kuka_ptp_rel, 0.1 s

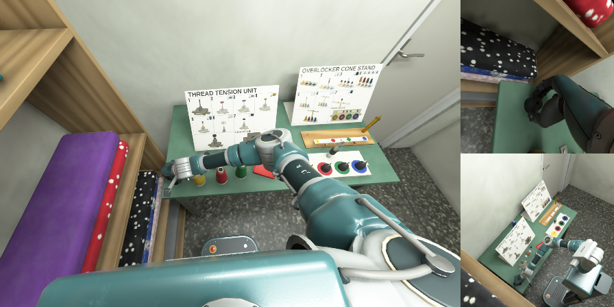R joints 57 1 -110 74 -148 34 -134, 423 228 23, 0 0 -100, 51 86 0, 33, tips 15 23 124, 24 71 125, 6 70 125, -10 40 66, -21 40 59. Torso joints 834. Base. Head -5 60. Camera 120 -7 758, 49 -4 -87, -9 -100 0

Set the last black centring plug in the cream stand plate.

PTP_REL {A1 0.99, A2 0.64, A3 0.57, A4 2.32, A5 0.06, A6 1.80, A7 0.86}
GRIP(16.9)
SET_thumb({thumb_x -0.9, thumb_y -2.8, thumb_z -0.3})
